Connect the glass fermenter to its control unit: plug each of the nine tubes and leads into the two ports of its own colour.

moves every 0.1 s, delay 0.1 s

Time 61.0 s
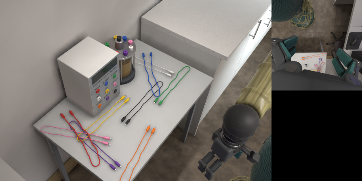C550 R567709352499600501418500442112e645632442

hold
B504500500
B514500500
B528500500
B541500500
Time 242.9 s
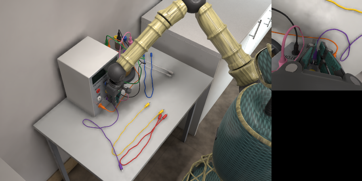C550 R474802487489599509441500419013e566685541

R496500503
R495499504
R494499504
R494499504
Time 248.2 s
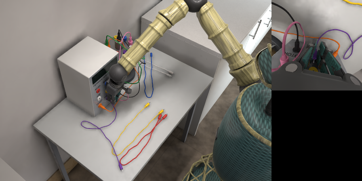C550 R472802488483598512442500419013e567683539

hold
hold
hold
hold
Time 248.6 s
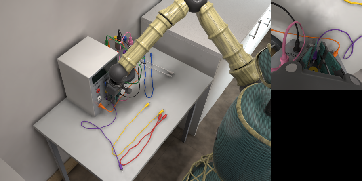C550 R472802488483598512442500419013e567682539

hold
hold
hold
hold
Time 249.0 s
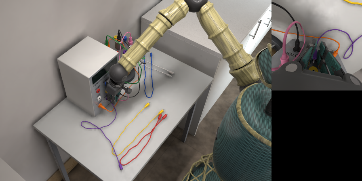C550 R472801489483598512442500419013e567682539

R495502504
R497502503e496515512
R499502501
R500502500
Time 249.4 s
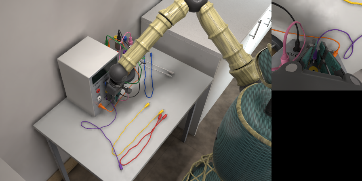C550 R472801488483598512442500419013e567683540

R501502499
R501502499
R501502499
R502502498
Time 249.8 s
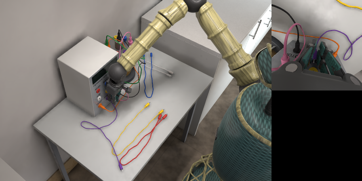C550 R473801488486599510442501419013e567684541

R503501498
R504500500
R505499502
R504499502
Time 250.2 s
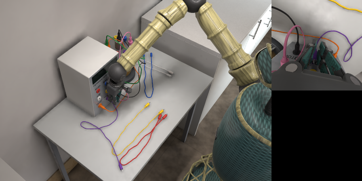C550 R474802488488599509442501418013e567685542

R502500501
hold
hold
hold
R510500492
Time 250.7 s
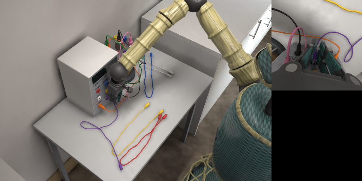C550 R475802488488599509442501418013e568684542

R521500484500501499500e505492497
R527498479498507498500e506491496
R527498478496514495500e504492495
R521498481492524492500e501498499
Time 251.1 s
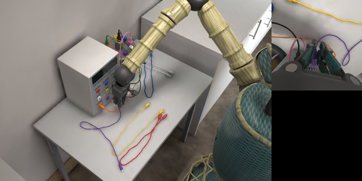C550 R483802483490599508439500421013e569681541

R513498484488533491500e500504505
R507498487485538491500e503508513
R505498489483539493500e507509518
R503499490482540495500e512508521
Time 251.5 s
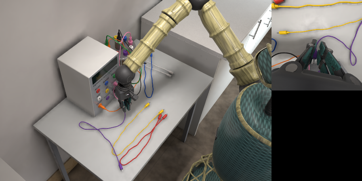C550 R490801475502600494410499456013e570681542

R501500491482540498500e516505521
R499503493482537500500e518503520
R499507495483534502500e516502516
R498516499486527502500e508506513
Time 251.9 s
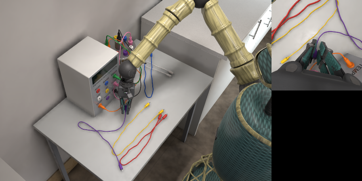C550 R490801471494595469401498512013e576683550

R497524502490518502500e500511511
R497525502494509501500
R499520501
R500511500500501500500
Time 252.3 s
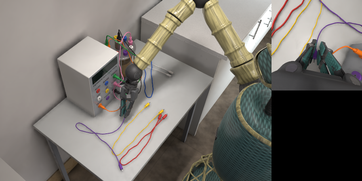C550 R490810471481589458408500540013e577687554

R500507499
hold
hold
hold
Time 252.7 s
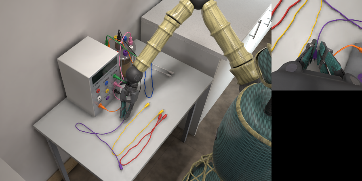C550 R490813471481589458409500541013e575688554

R500500500
hold
hold
hold
R500500500
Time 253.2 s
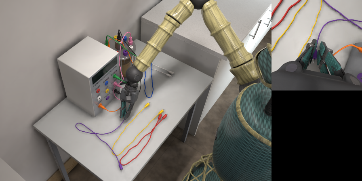C550 R490813471481589458409500541013e576688554

hold
hold
hold
R500501499500500500513
hold
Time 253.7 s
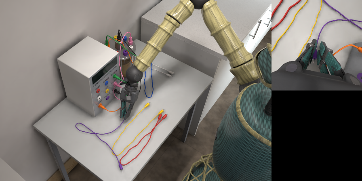C550 R490813471481588458409500541013e576688554

hold
hold
hold
R499498500
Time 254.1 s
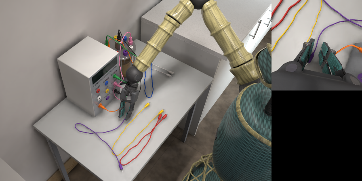C550 R490813471481589458409500541026e576688554

R499495500500500500504
R500494499504500498500
R500495497511500495516
R498495494515499494500
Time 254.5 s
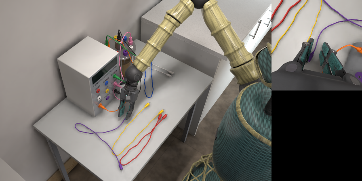C550 R490812471483591461409500541033e575686551

R498495494516499493519e485470446
R499495497516500493500e486474446
R499494497516501493509e487477446
R499496495516500493500e486482448
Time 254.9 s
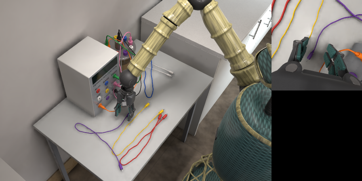C550 R489810470493598484409500541064e569673529

R498499496515500494500e486488452
R499502498511500496500e489494464
R499501499506500498500
R500500499503500499500
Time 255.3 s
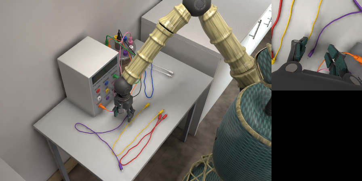C550 R488809468500600502409499541066e563667510

hold
hold
hold
R500500500500500500460
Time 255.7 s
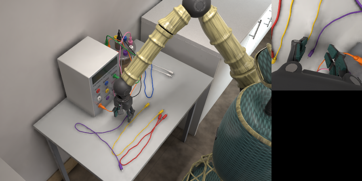C550 R488809468501600504409499541066e563667507

R501502502501505499460
R502504503501511499460
R503504504501513499500
R503504504502513499500e499495480
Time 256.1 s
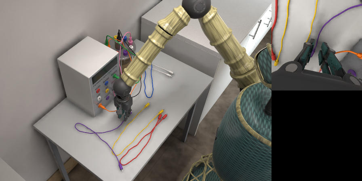C550 R489810469503600505414500551025e562667505

R503504504502513498500e499493471
R502504503502512499500e498494469
R501507502501507500500e496497476
R501511502e494501484
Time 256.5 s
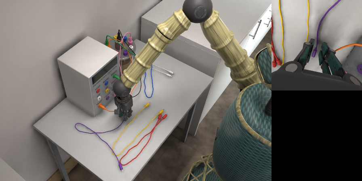C550 R490812471505600507424500565025e561664495

R501511501e494503488
R501509500e495503488
R501506500e497502489
R500504500e498501490
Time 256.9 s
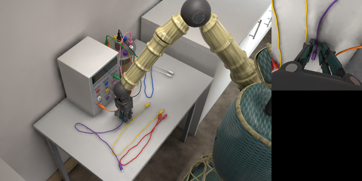C550 R490817471505600506424500566025e559665489

hold
R500501500500500500475
hold
hold
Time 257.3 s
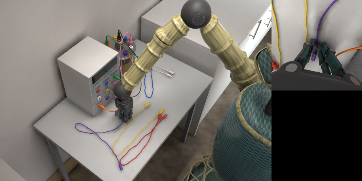C550 R490817471505600506425500566019e559665486

hold
hold
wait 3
R500488500
R500476500500499500500
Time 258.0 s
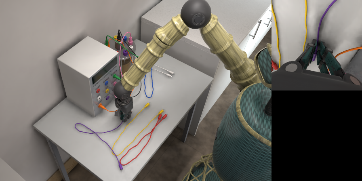C550 R490817471505600506425500566013e559665486

R501468500500495501500
R501469500500489500500e519487515
R500478501499479500500e514493526
R501488503498470500500e509500533
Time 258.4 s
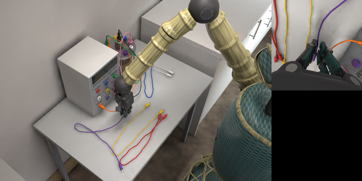C550 R490805471504600507419499559013e566659489

R501495504498463500500e506505538
R502498504498460501500e504509542
R502500503497459500500
R501501503497459499500
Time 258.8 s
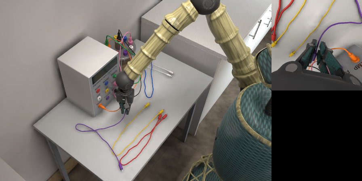C550 R491802473500600505401500510013e570661505

R500502504497459499500e500520544
R499502505498459499500e499523544
R497502507498462499500e498523539
R494501509498467499500e497522532
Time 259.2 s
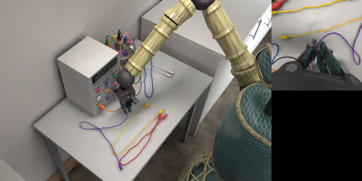C550 R491802474500600501414501450013e570669524

R487501512499475499500e495521525
R481501515500483499500
R481501514500491500500
R485500510
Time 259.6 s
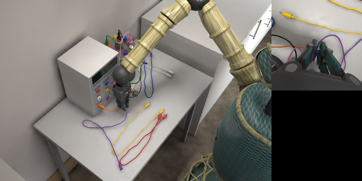C550 R486803480502600500440501420013e568678535

R491499506
R495500503
R498500501
hold
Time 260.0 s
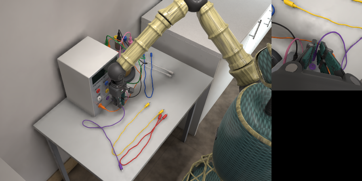C550 R481803483502600500442501419013e566680536

hold
R500500500
hold
R499501499500498500500
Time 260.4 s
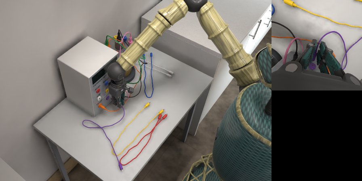C550 R481803483502600500442501419013e566680536

R498501498499497500500
R497501498
R496501499500499500500
R496500500
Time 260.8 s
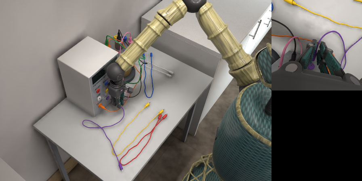C550 R480804483502600499444500417013e566681537

R495499502
R495500503e498505503
R496500503
R496500503501500502500
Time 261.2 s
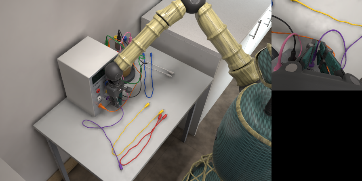C550 R478804484502600499444500417013e565682537

R496498503503500504500
hold
hold
hold
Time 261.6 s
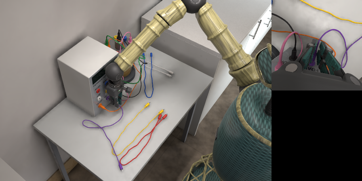C550 R477804484500600501444501417013e565681536

R497499501501500503500
R495499502503500506500
R494498503504500506500
R492498504503499504500
R492499505502499503500
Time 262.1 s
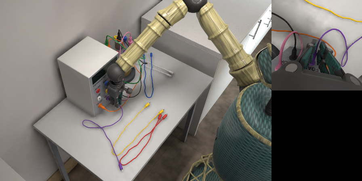C550 R477803485495600504444500417013e565679533

R491500506
R491500506
R491500505
R490500506
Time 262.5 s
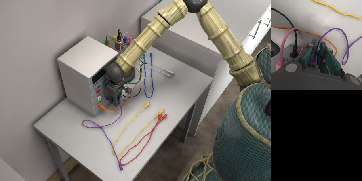C550 R475803486494600505444501417013e565679533

hold
hold
R494501503
R497501501e502497499
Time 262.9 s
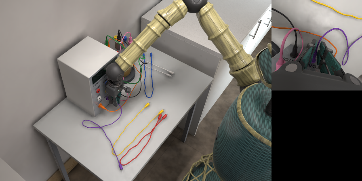C550 R475803486495600504444501417013e565679533

R499500500
R500500499501500501514
hold
R501500499
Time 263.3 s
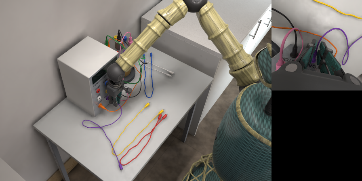C550 R475803486493600505444501417017e565678533

hold
hold
hold
R503489497
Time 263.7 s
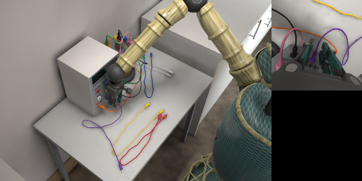C550 R475803486493600506444501417027e565678532

R506477494
R507466486500497500500e514486498
R506463478501494500540e512487495
R500464466502488500500e504489488
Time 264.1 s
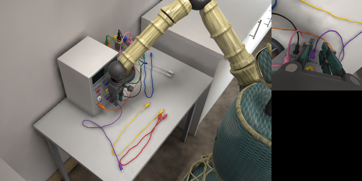C550 R477795482492600506446501416027e570674532

R495467455502481500500e495493483
R493473450501473500500e490499486
R495481452500468500500e487506492
R499489459498465499500e486514502
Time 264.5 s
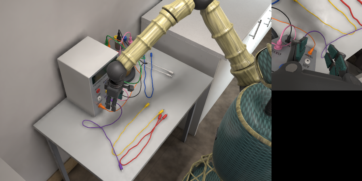C550 R476780465491599506471503404067e569671526

R503497465497462498500e485520509
R504502467498461498500e483523509
R503505466498461498500e479525505
R503508464498461497500e476526499
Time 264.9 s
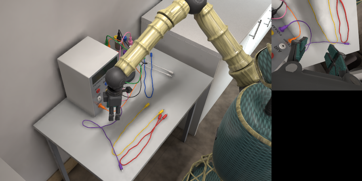C550 R476778448492600499526501404067e562678527

R503509463498461497500e475526494
R504510464499461497500e474526491
R504510465500461497500e474526487
R505512465500461497500e474525484
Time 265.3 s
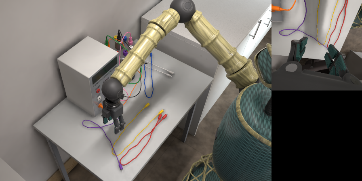C550 R478781432499600494576497435067e551689525

R505514466500461497500e475524480
R504515466501462497500e476523477
R505517467502462498500e476524474
R505521469502464498500
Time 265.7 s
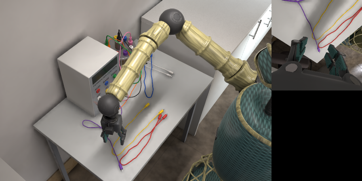C550 R479787417507600497599493488067e540700516

R505525472501468498500
R505531481501478499500e485521483
R505535491501488500500e489520491
R503530498500495500500
